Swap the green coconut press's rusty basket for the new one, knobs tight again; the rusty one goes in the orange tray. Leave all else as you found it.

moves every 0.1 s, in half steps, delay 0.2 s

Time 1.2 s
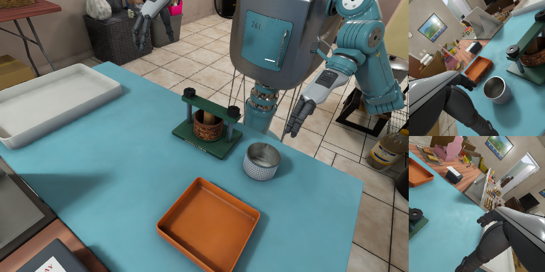C544 R470564427500600500431500428096t515488623i521606624m504606625e459539509 L572585364500600500569500572096t515512623i521394624m504394625e644583393

hold
B502504497
B508514489
B517527480
B524538472
B528545467
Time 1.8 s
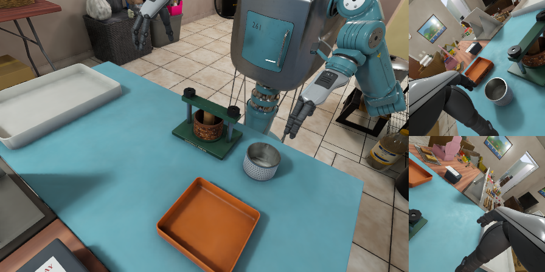C544 R469563425500600500429500430096t515488623i521606624m504606625e461539506 L570585358500600500571500570096t515512623i521394624m504394625e643583385

B529547465
B527545466
B523537472
B516526480
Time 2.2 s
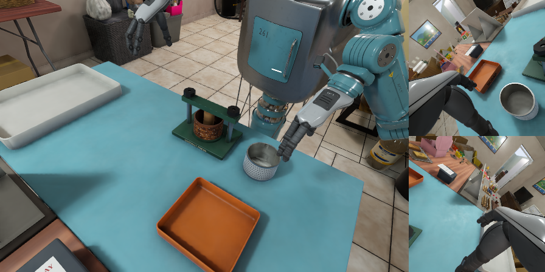C544 R468564415500600500423500436096t515488623i521606624m504606625e466539499 L562585340500600500577500564096t515512623i521394624m504394625e638583364

B508512490
hold
hold
hold
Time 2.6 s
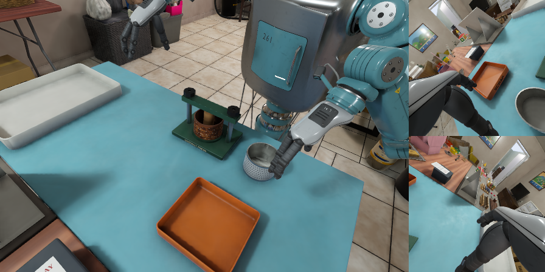C544 R467564411500600500420500441096t515488623i521606624m504606625e470539493 L557585331500600500580500559096t515512623i521394624m504394625e632583348

hold
hold
hold
R524512491500518500500t500504501i500497501m500496500
R551526480500540500500t500509501i500491501m500491500
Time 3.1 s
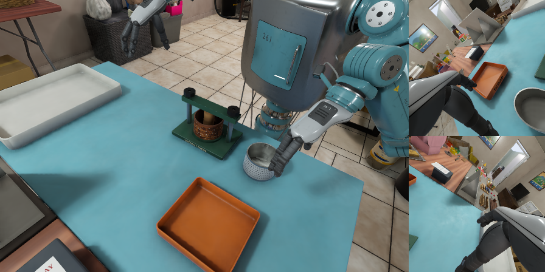C544 R467564411500600500420500440096t515488623i521606624m504606625e470539494 L557585332500600500580500560096t515512623i521394624m504394625e633583348

R580540467500562500500t500511501i500489501m500488500e514490401
R598548461500576500500t500512500i500488500m500488500e526466375
R607552457500580500500t500512500i500489500m500488500e543434362
R600552459500578500500t500512500i500489500m500488500e555428370
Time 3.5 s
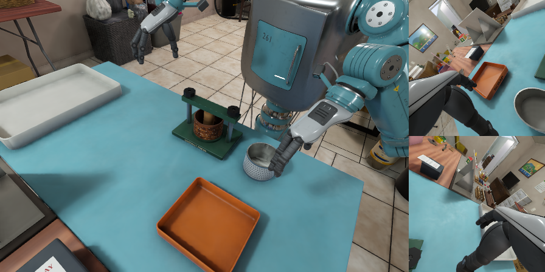C544 R479570406501600500405500469083t515498624i521595626m504596625e473537475 L557585331500600500580500560096t515512623i521394624m504394625e632583348

R569548473500558502500t500503500i500499500m500499500e553450403
R539544488500536500500t500513500i500494500m500497500e534482446
R515528495t500502500i500498500m500498500e515496479
Rt500504500i500496500m500495500
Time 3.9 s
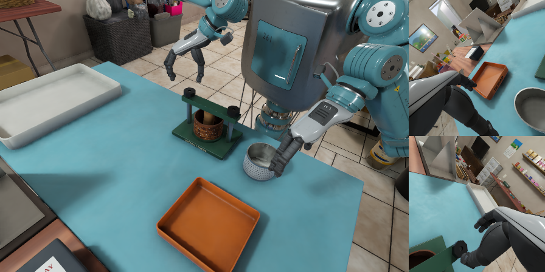C544 R495579399499600500401499513062t515509624i521585626m504585625e481528457 L557585331500600500580500560096t515512623i521394624m504394625e633583348

R502500498500500500500i500497500m500495500
Rt501514498i500491499m500496499
R500500500t500501500i500499500m500498500
R500508500t500503500i500495500m500495500
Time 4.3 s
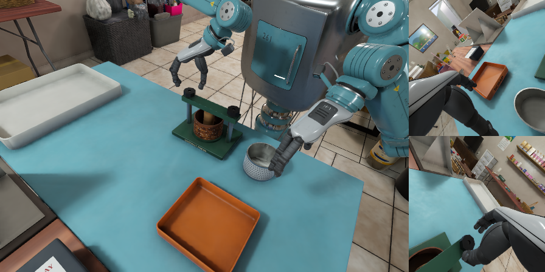C544 R497583399500600500402500520053t515513624i521581626m504582625e483527453 L557585331500600500580500560096t515512623i521394624m504394625e633583348

R500522500t499502500i500496500e500492500
R498530500t500503500m500495500e503488496
R498530500t500503500i500495500m500495500e503490496
R500522500t500503500i500495500m500495500e503498496
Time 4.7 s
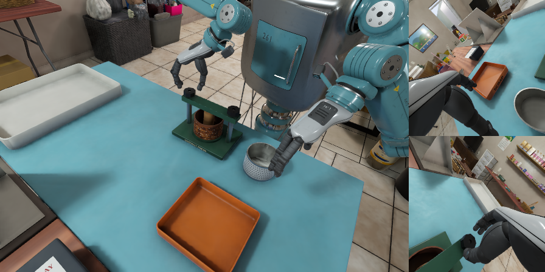C544 R497586399500600500402500520042t515520624i521575625m504577625e483526453 L557585331500600500580500560096t515512623i521394624m504394625e633583348

R500510500t500503500m500495500
R500502500t500503500i500495500m500495500
Rt500503500i500501500m500495500
Rt500504499i500496499m500499499
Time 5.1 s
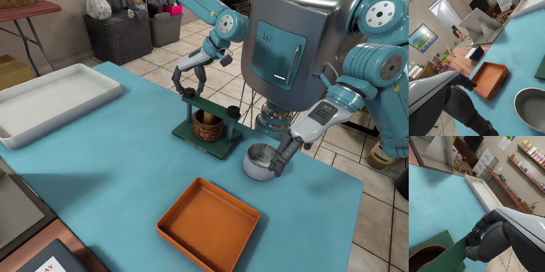C544 R497589399500600500402500520033t515523624i521570626m504571625e484526453 L557585331500600500580500560096t515512623i521394624m504394625e633583348

Rt501515496i500490497m500496498
Rt502523493i499484495m500493497
Rt501517496i499488497m500494498
Rt501518496i499487497m500493499
Rm500494498
R500500500498476500500t502518495e494484511
R500500500498434500500e478466538
R502500500500400500500
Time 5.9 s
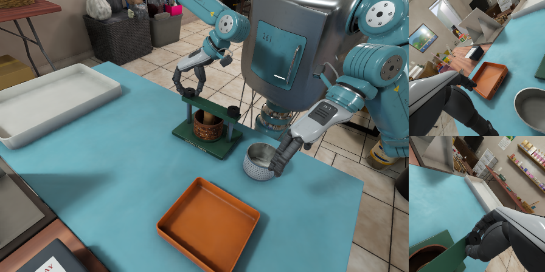C544 R497589399500600500402500518030t515525624i521569625m504570625e483525453 L557585331500600500580500560096t515512623i521394624m504394625e633583348

R502500500500390500500t502521494i500485496m501493498
R502500500500388500500t501523493i500483495m501492498
R502500502500388498500t502525492i500482495
R502500502500390500500
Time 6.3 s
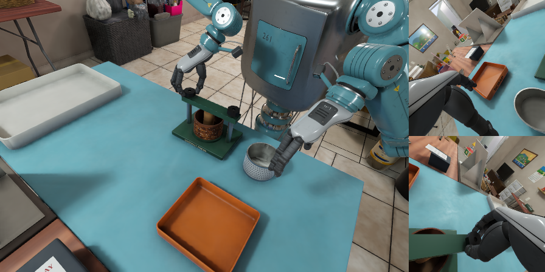C544 R498589399500600500412500452030t515525624i521569625m504569625e475520469 L557585332500600500580500560096t515512623i521394624m504394625e633583348

R502502502500392500500e482490578
R500500500500412500500
R500500500500452498500
hold
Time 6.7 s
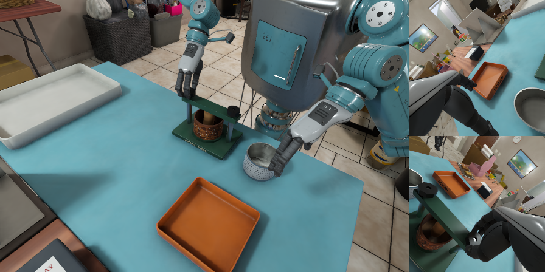C544 R498589399499600500472500404029t515525624i522569625m504569625e471518485 L557585332500600500580500560096t515512623i521394624m504394625e633583348

hold
hold
Rt501514497i499490498m500495499
Rt500501500i500499500m500499500
Rt500499500i500501500m500501500
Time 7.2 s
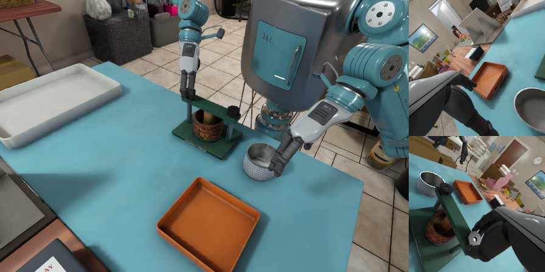C544 R498589399500600500484500401032t515524624i522570626m504570625e471518486 L557585331500600500580500560096t515512623i521394624m504394625e633583348

Rt500499500i500501500m500502500
Rt500499500i500502500m500502500
Rt500498500i500503500m500503500
Rt500492500i500508500m500507500
hold
Ri500504500
Rt500498500
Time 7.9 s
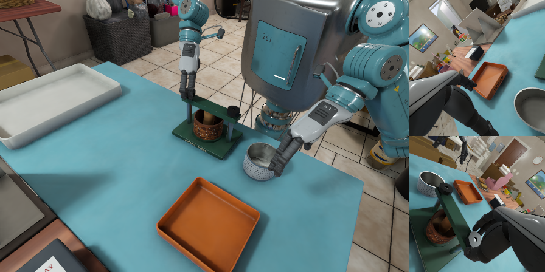C544 R498589399500600500484500401045t515517624i522577626m504577625e471518486 L557585331500600500580500560096t515512623i521394624m504394625e633583348

hold
Ri499500500
R499500496
R494502489
R487502483
R473500482500498500500
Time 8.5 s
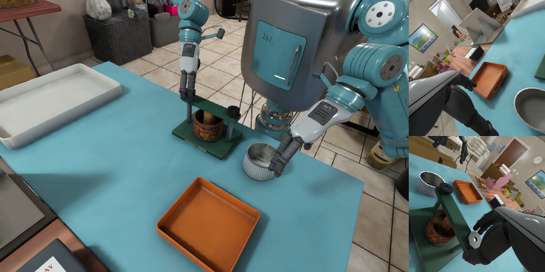C544 R498589399500600500484500401049t515515624i521578626m504578625e471518485 L557585331500600500580500560096t515512623i521394624m504394625e633583348

R468498479
R469498471t499503500
R483500462498498500500t499505500
R498500459t501507500e510496463
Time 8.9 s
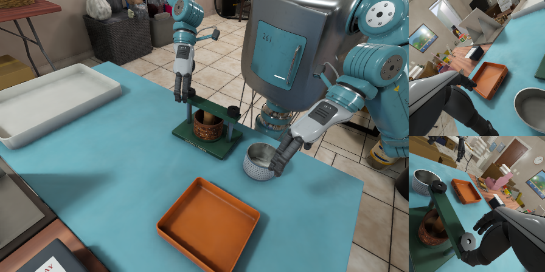C544 R492589395500600500485501401053t515510624i521578626m504578625e472518483 L557585332500600500580500560096t515512623i521394624m504394625e632583348

R516500462500498500500t503508500e510498463
R531500470500496502500t505508500e509500465
R542500484t506505500e508500473
R543500501t506501500
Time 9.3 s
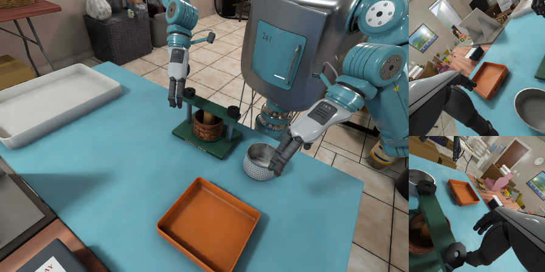C544 R492589387500600500487500401047t511517624i521578626m504578625e473518476 L557585331500600500580500560096t515512623i521394624m504394625e633583348

R540500516500498500500t506497500
R528502530t504494501
R514502540t502493501
R497502542500498500500t500492501
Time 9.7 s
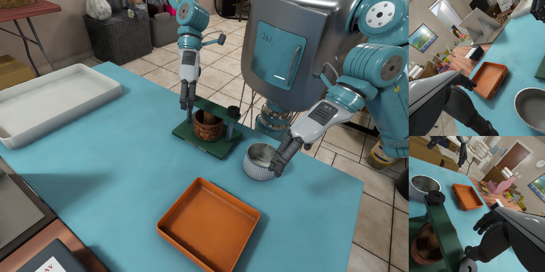C544 R500589388500600500489500401041t517522624i521578626m504578625e473518475 L557585331500600500580500560096t515512623i521394624m504394625e633583348

R480500537t498492500
R468500524500498500500t496493500
R461500510500498500500t494495500
R458500494500496500500t494498500e500490508
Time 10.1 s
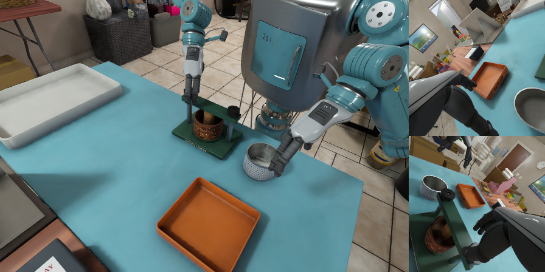C544 R500589395500600500489500401048t521515625i521578626m504578625e472518483 L557585331500600500580500560096t515512623i521394624m504394625e633583348

R464498478t494501500
R476498467500498500500
R492498460500498500500t497505500
R508498459t499506500
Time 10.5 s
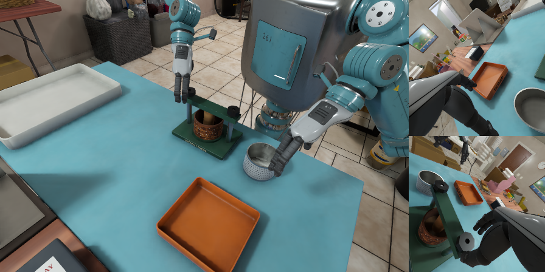C544 R492589394500600500491500400054t515509625i521578626m504578625e472517482 L557585332500600500580500560096t515512623i521394624m504394625e633583348

R523498466500498500500t501507500
R537500479500498500500t503507500
R544502495500498500500t506504500
R545502511500498500500t507501500
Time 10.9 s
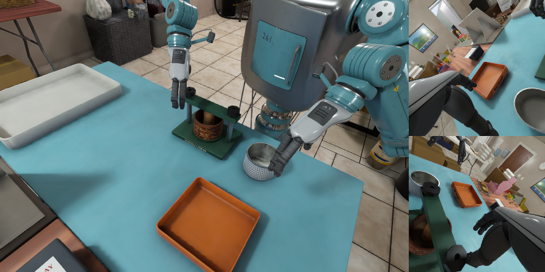C544 R494589386500600500493500400048t509515624i521578626m504578625e474517475 L557585331500600500580500560096t515512623i521394624m504394625e633583348

R535502528500498498500t507497500e498494510
R521502539t505494500
R503502544500498500500t503492501
R488502540t500491501
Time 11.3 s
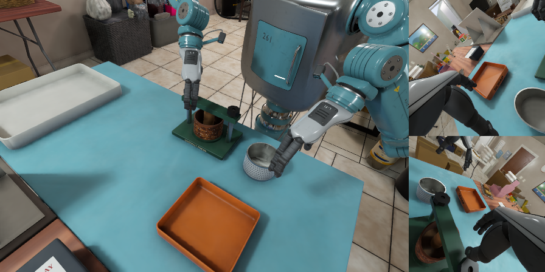C544 R502589388500600500495500400041t517523623i521578626m504578625e473516476 L557585331500600500580500560096t515512623i521394624m504394625e633583348

R473502533500498500500t498492501
R463502521500498500500t495493500
R458502504t493496500
R460502486500498500500t493499500
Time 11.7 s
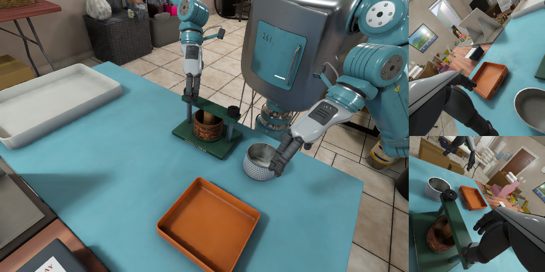C544 R499589396500600500496500400050t522514624i521578626m504578625e472516484 L557585332500600500580500560096t515512623i521394624m504394625e633583348

R471500474t494502500
R487500465500496500500t495505500e506498471
R502500462t497507500e510496463
R516500462t500508500e509498465
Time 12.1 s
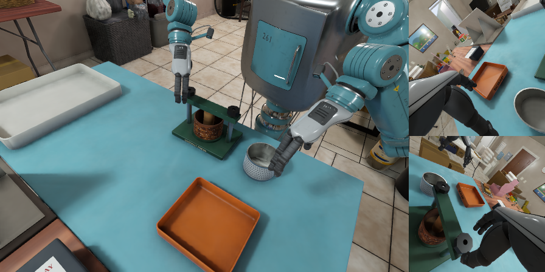C544 R492589393500600500498500400056t514508624i521578626m504578625e472516481 L557585332500600500580500560096t515512623i521394624m504394625e632583348

R530498473500498500500t502508500e508500469
R541500488500498500500t505506500e506498479
R544500503500498500500t507503500e504496491
R541500521t508499500e499498506
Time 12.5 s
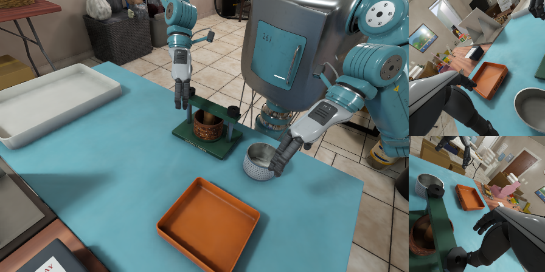C544 R495589386500600500500500400046t508518624i521578626m504578625e474516475 L557585331500600500580500560096t515512623i521394624m504394625e632583348

R528502534500498500500t507496501e494498521
R512504543t504493501e492498531
R494504542t502492501
R478502536500498500500t499492501
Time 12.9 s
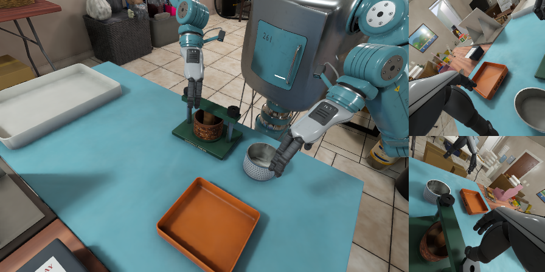C544 R503588390500600500502500400042t518522624i521578626m504578625e473515477 L557585331500600500580500560096t515512623i521394624m504394625e633583348

R468502526t497493500
R459502512500498500500t494494500
R456500495500498500500t493497500
R464500478t493501500
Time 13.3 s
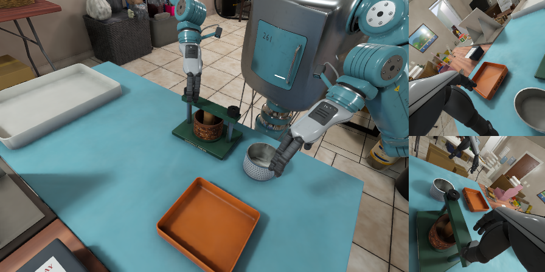C544 R499588396500600500503500400051t521513625i521578626m504578625e472515484 L557585332500600500580500560096t515512623i521394624m504394625e633583348

R478500467500498500500t494504500
R496500460500496500500t496505500
R512500462t498507500e510496461
R527500469500498500500t501507500
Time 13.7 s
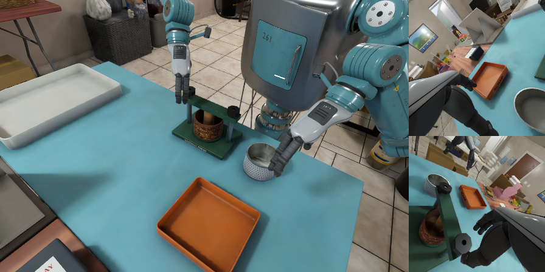C544 R493589392500600500504500400055t514509624i521578626m504578625e472516482 L557585332500600500580500560096t515512623i521394624m504394625e633583348

R536500483500498500500t503505500
R541500498t505502500
R538500516500498500500t506499500
R531502529t505496500
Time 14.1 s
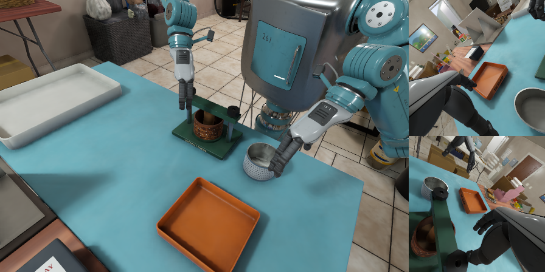C544 R498588385500600500507500400044t510519624i521578626m504578625e474515474 L557585331500600500580500560096t515512623i521394624m504394625e632583348

R517502538t503494500
R499502543500498500500t501494500
R484500540t499495500
R471500531500498500500t497496501e495492534
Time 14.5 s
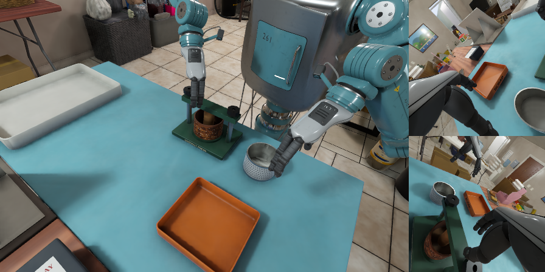C544 R503588391500600500508500400046t518518624i521578626m504578625e473515479 L557585331500600500580500560096t515512623i521394624m504394625e633583348

R464500515500498500500
R462500498t496500500
R474502499500498500500t497503500
R501500516t497505500
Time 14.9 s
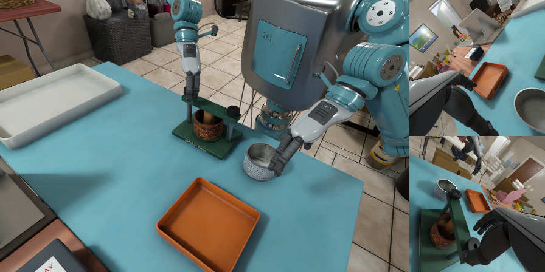C544 R498588396500600500509500400053t517510625i521578626m504578625e472514484 L557585332500600500580500560096t515512623i521394624m504394625e633582348

R519498528t499505500
R514498519t500503500
Rt501501500
hold
